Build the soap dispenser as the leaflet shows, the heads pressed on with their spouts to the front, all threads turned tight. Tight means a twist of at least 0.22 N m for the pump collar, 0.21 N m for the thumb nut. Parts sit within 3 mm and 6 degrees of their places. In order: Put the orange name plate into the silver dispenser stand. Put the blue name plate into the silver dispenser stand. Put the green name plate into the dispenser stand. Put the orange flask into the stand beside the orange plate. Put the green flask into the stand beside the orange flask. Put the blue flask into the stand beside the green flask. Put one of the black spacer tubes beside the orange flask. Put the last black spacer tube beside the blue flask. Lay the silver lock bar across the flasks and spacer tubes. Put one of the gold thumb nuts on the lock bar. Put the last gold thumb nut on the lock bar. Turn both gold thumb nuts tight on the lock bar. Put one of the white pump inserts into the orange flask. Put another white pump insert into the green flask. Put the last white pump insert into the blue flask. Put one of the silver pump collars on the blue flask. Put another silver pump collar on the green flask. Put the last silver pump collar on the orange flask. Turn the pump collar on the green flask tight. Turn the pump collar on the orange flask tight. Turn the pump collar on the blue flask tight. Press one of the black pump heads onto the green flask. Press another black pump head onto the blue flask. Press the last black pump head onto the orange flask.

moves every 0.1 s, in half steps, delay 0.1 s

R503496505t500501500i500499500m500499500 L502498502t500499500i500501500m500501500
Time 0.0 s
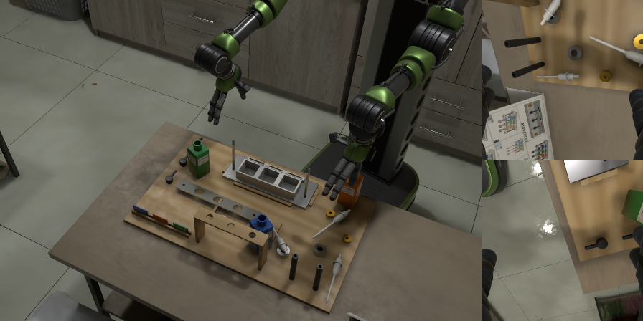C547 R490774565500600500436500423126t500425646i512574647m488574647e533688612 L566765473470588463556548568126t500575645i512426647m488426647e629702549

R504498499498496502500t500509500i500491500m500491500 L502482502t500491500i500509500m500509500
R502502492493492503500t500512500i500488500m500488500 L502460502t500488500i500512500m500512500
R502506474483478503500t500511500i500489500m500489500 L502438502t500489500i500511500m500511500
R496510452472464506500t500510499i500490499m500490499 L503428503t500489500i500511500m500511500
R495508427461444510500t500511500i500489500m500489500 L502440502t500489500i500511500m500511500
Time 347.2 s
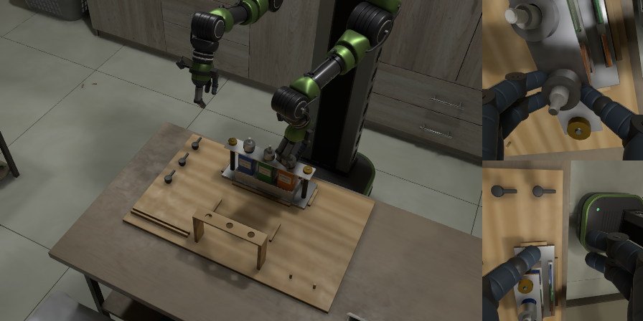C547 R473761560506598516535482592043t500470646i512530646m488529647e521718641 L537780513483598494592518535028t500523645i512477647m488479646e590701569

L502498498500638500500t500493498m500505499
L502500500498638500500t500494499i500506498m500504499
L502500500498640500500t500495499m500503499
L502500500498640500500t500496499i500505498m500502499
L500498500500638500500i500504499
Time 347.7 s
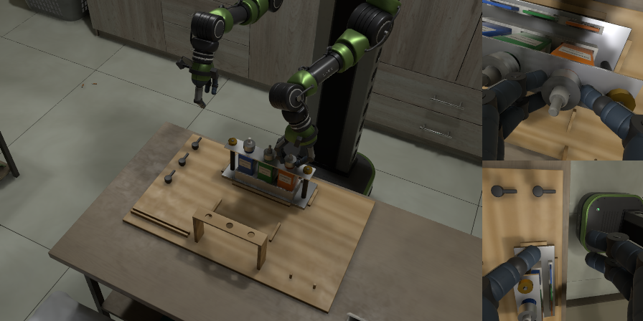C547 R473761560506598516535482592043t500470646i512530646m488529647e521718641 L537780513486598511578518439029t500524645i512477647m488479646e593705575

L500500500500638500500t500496499
L500500500500638500500t500494498i500506498m500503499
L500500500498638500500i500507498m500504499
L500498502498638502500
L498498502500638502500t500493499i500508498m500505499
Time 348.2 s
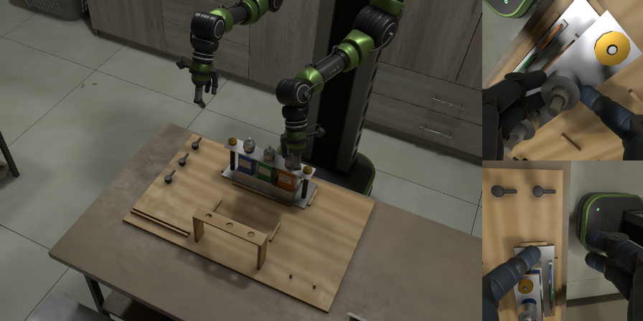C547 R473761560506598516535482592043t500470646i512530646m488529647e521718641 L536780513501598518500518402029t500524645i512477647m488478646e598709579

L500498502500630502500t500492498i500509498m500506499
L500498500500592502500t500491498
L502498502500550502500t500492498i500508498
Lt500494498i500506498m500504499
L502498502t500495499i500505498m500503499
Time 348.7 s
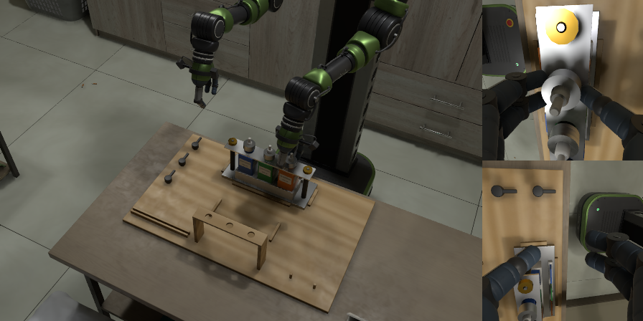C547 R473761560506598516535482592043t500470646i512530646m488529647e521718641 L536780513510599514443517420029t500524645i512477647m488479647e601711580

Lt500496499m500502499
Lt500497499i500503499m500501499
L502498500500498500500t500499500i500501500m500501500
L504498501500494500500t500501500i500499500m500499500
L504498501500488500500t500502500i500498500m500498500
L504496501500476500500t500503500i500497500m500497500
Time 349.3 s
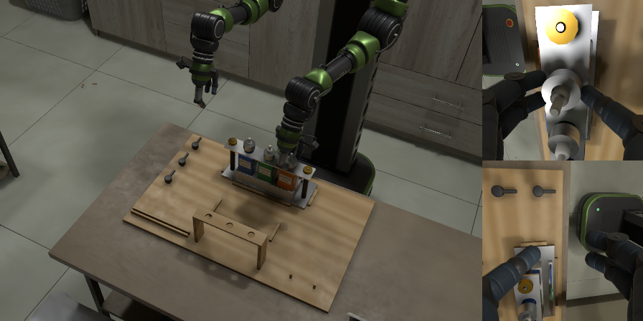C547 R473761560506598516535482592043t500470646i512530646m488529647e521718641 L536780512510599514445517418032t500526645i512476647m488477646e601711580

L504496501500444500500t500504500i500496500m500496500
L506496501500408500500t500505500i500495500m500494500
L506496501500380500500
L506496501500370500500t500501500i500498500
L504496501498366500500
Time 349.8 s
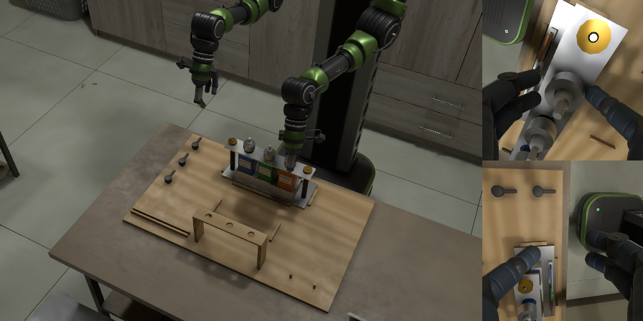C547 R473761560506598516535482592043t500470646i512530646m488529647e521718641 L537780513499598518504518402043t500531645i512470647m488471646e599710579

L504498501498366500500
L504498501498366500500
L503498503500366500500
L503498505500368500500
L503498505500368500500
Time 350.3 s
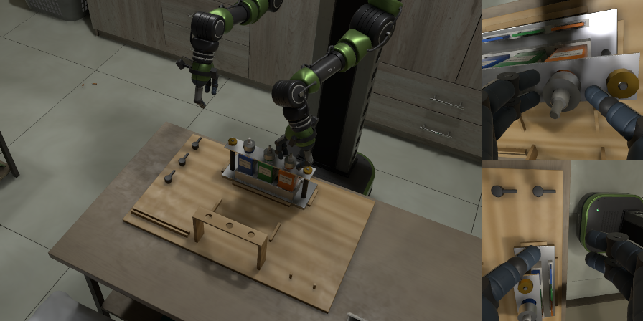C547 R473761560506598516535482592043t500470646i512530646m488529647e521718641 L537780513484598507589518458043t500530645i512470647m488471646e593705575

L503498505500368500500
L503498505500366500500
L503498505502366500500
L503498505502366500500
L502498502502368500500
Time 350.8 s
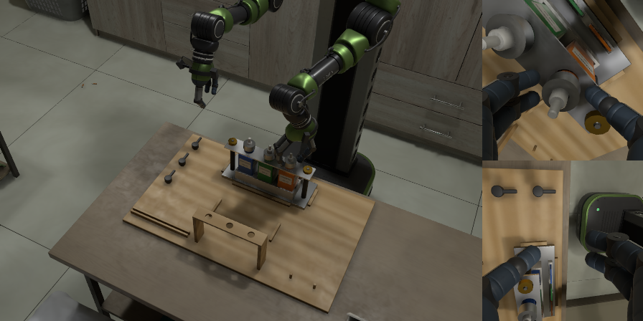C547 R473761560506598516535482592043t500470646i512530646m488529647e521718641 L537780513484598492589518542043t500530645i512470647m488471646e590701570

L501500504500368500500
L502502502500368500500
L501502504502374500500
L501500504502410500500
L502500502502452500500
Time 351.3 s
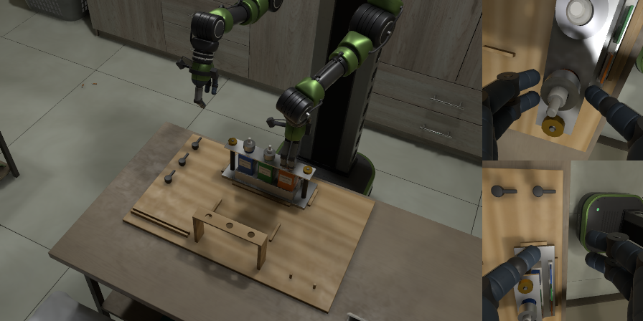C547 R473761560506598516535482592043t500470646i512530646m488529647e521718641 L537780513496598483521518596043t500530645i512470647m488471646e592701568

hold
L502498500
hold
hold
L502498500500502500500t500496500i500505500m500504500
L502498500500504500500m500505500
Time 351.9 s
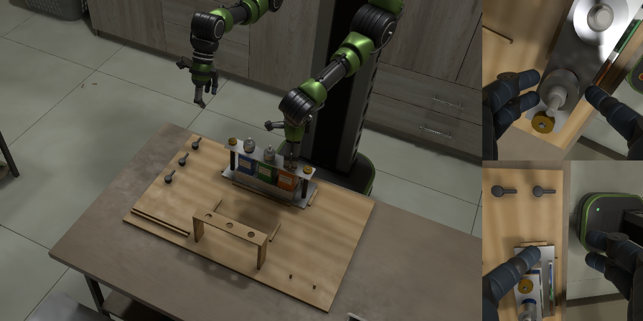C547 R473761560506598516535482592043t500470646i512530646m488529647e521718641 L537780513497599483515517597039t500529645i512472647m488472646e592701568

L502498500500508500500t500496500i500506500
L502498500500512500500t500500501i500501500m500501500
L502498502500522500500t500491498i500507498m500506499
L503498503498538500500t500497500i500502500m500502500
L506500501498570500500t500491497i500508498m500507498
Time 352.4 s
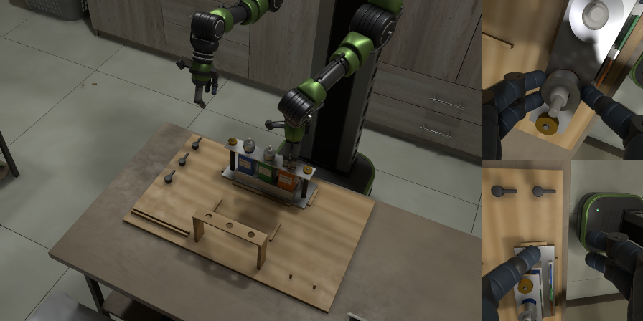C547 R473761560506598516535482592043t500470646i512530646m488529647e521718641 L537780513495599483527517595030t500524645i512477646m488477646e592701568

L506500499500602500500t500487496i500512497m500510497
L506500499500622500500t500488496
L504498499500630500500i500510497m500509498
L504498499500632500500t500490497m500508498
L502498498500632500500t500491498i500508498m500507499
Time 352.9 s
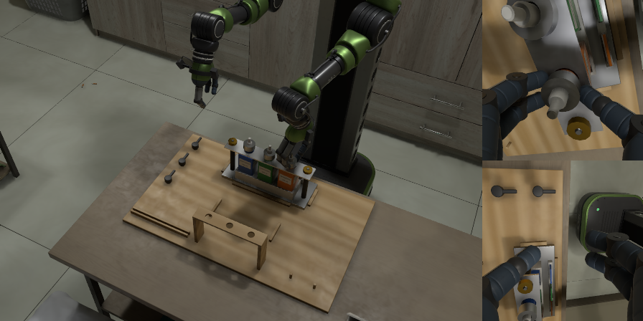C547 R473761560506598516535482592043t500470646i512530646m488529647e521718641 L537780513483598494592518535028t500523645i512478646m488478646e590701569

L502500498500632498500t500492498
L502500500498632498500i500507498m500506498
L502498500498632500500t500493498i500506498m500505498
L502500500498624500500t500494499m500504499
L502498498498588500500t500495499i500505499
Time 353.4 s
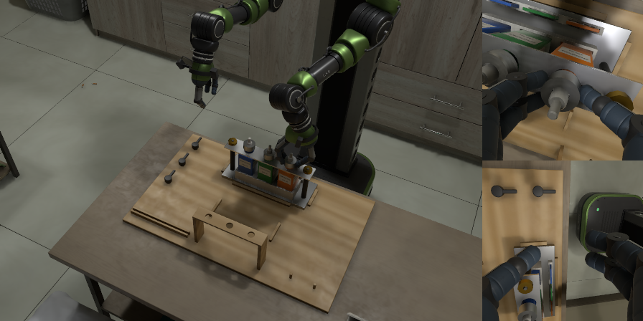C547 R473761560506598516535482592043t500470646i512530646m488529647e521718641 L537781512484598508586518453028t500523645i512478646m488478646e592705574

L502498500498548500500
hold
Lm500504499
Lt500496499i500505499
L503498503500502500500t500494498i500506498m500505498
L503498503500512500500t500485495i500513496m500512497
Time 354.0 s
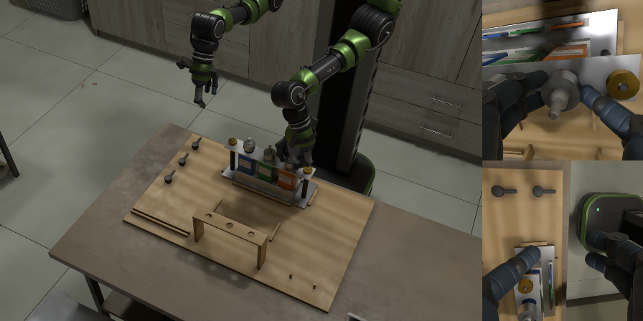C547 R473761560506598516535482592043t500470646i512530646m488529647e521718641 L537780512487599511574517435029t500524645i512478647m488478646e594706576

L504498501500528500500t500476489i500520492m500519493
L502498500500546500500t500473488i500522491m500521492
L500498500500560500500
L500498500500568500500i500523492m500521492
L500498500500570500500i500523491
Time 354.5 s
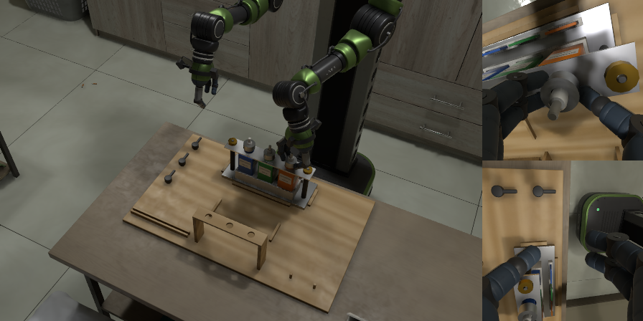C547 R473761560506598516535482592043t500470646i512530646m488529647e521718641 L537781512492599515550517415026t500522644i512479646m488478646e596707577

L500498500500564500500
L500498500500556502500
L502498500500538502500
hold
hold
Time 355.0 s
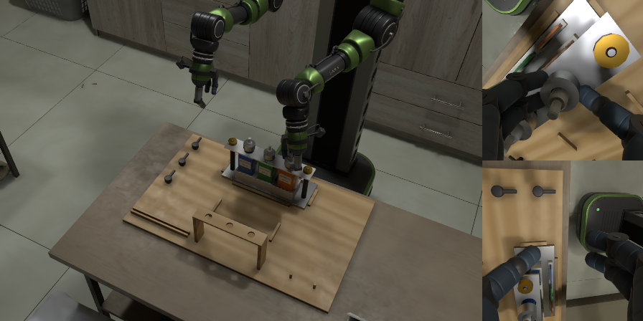C547 R473761560506598516535482592043t500470646i512530646m488529647e521718641 L537781512497599517518517403026t500522644i512478646m488479646e598709579

hold
L502498500500504500500
hold
Lt500476490
hold
L503498503500506502500
L502498502500522502500
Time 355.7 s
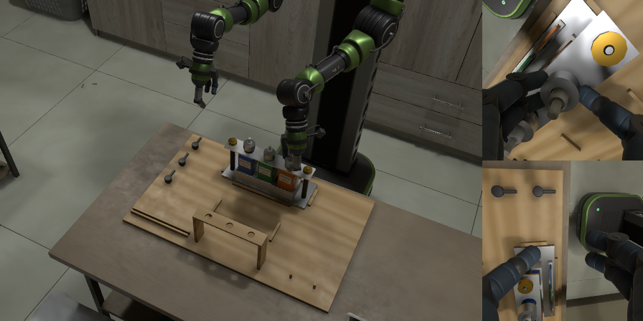C547 R473761560506598516535482592043t500470646i512530646m488529647e521718641 L537781512497599517518517403026t500522644i512478646m488479646e598709579

L502498502500536502500
L502498500502534500500
hold
hold
hold
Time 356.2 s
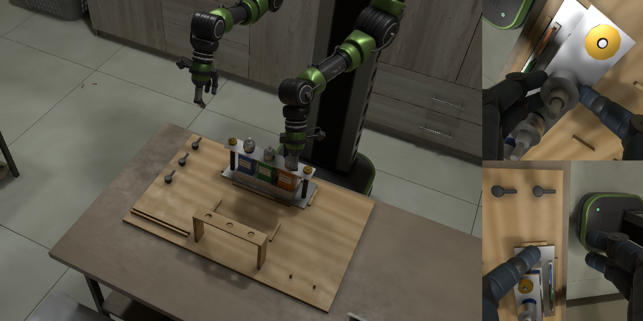C547 R473761560506598516535482592043t500470646i512530646m488529647e521718641 L536781512500599517503517402027t500522644i512478647m488479646e598709579

hold
L503498503500502500500t500487496i500513496m500511497
R504498501500498502500 L503498503500500500500t500499500i500501500m500500501
R504498499501488506500 L503496503500496500500t500502500i500499500m500498500
R509500498503472513500 L506496501500494500500t500503500i500498500m500497500
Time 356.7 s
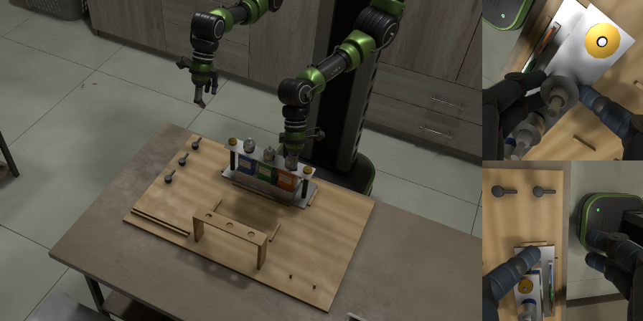C547 R473761560504599517533483593043t500470646i512530646m488529647e521718641 L536780512500599517505517402031t500524645i512476647m488477647e598709579

R514500493509446524500 Lt500503500i500497500m500496500
R521502490513422535500 L504494501t500505500i500495500m500494500
R526502485514408542500 L502486502t500505501m500494500
R528504485515402546500 L502474502t500503501m500496500
R526504485515402546500 L502452502t500502501
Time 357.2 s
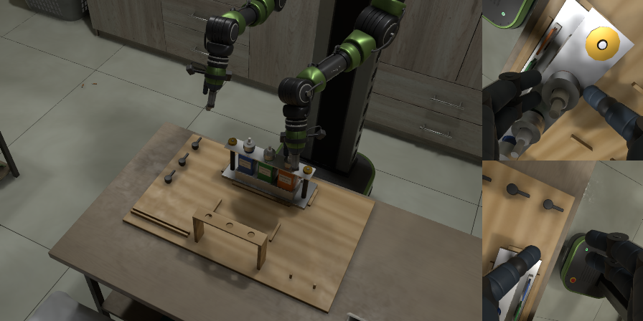C547 R477761557467593517481476595043t500470646i512530646m488529647e525719643 L537778512500599517506517402042t500530645i512471647m488471647e598709579

R525504487515402546500 L507434506
R523504487515404544500 L529428518500504500500
R525506489515406544500 L556436536500508500500
R523504489515408544500 L582450554498516500500
R523504489515408542500 L598458566498520500500
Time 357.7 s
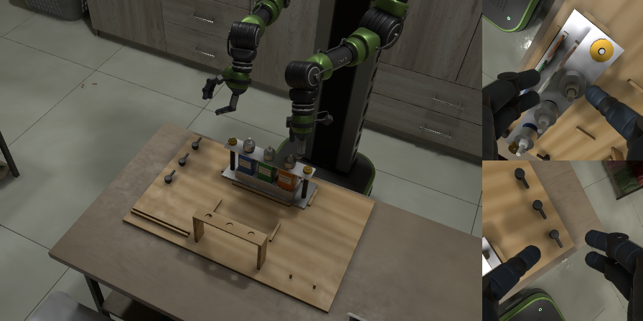C547 R480762554437577494439455565043t500470646i512530646m488529647e530720651 L544766517500599516502516401043t500531646i512470647m488470647e606714585

R523504489515410542500 L607462572496526501500
R521506490514412542500 L607464574498526502500
R519504490514416540500 L591468562498522502500
R517504489514418540500 L571476550498516500500
R517504487514418540500 L543486530
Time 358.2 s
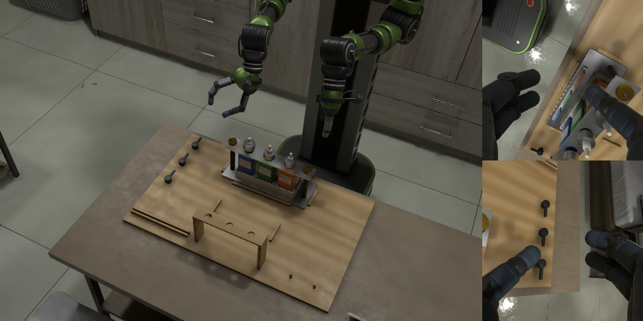C547 R484763551432557455432427510043t500470646i512530646m488529647e533721660 L565758531502599513485513402043t500531646i512470647m488470647e623720602

R515506487514420540500 L519494514500504498500
R515506487514422538500
R515506487514422538500
R515504487512424537500
R517504489512424537500
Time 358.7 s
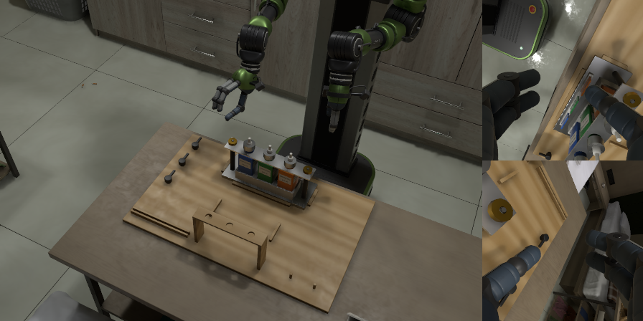C547 R487764547450548428458414472043t500470646i512530646m488529647e535721665 L567758532502599514484514402043t500531646i512470647m488470647e625721604

R517502487513426535500
R515502487513426535500
R516502485512426537500
R514502484512424537500
R516504485514424538500
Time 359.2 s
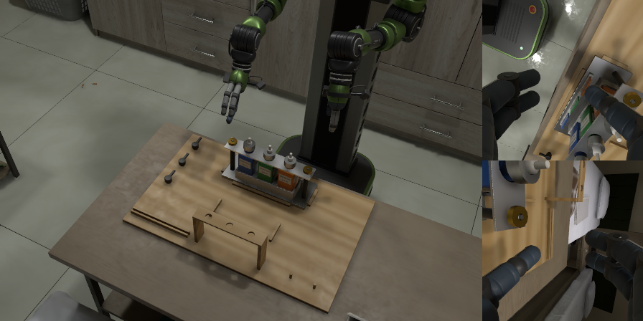C547 R492765543486546412508412453043t500470646i512530646m488529647e534721664 L567758532502599513484514402043t500531646i512470647m488470647e625721603

R514502484514424538500
R516502483514422540500
R514500483514422540500
R514500483514420540500
R514500481514420542500
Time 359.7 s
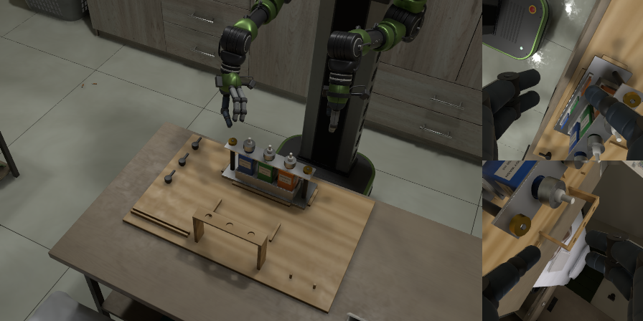C547 R495766539521556420557427463043t500470646i512530646m488529647e531721657 L567758532502599513484514402043t500531646i512470647m488470647e625721604

R516502481514416542500
R516500481515416542500
R516500481517414543500
R516500481517412545500
R519500479517410545500
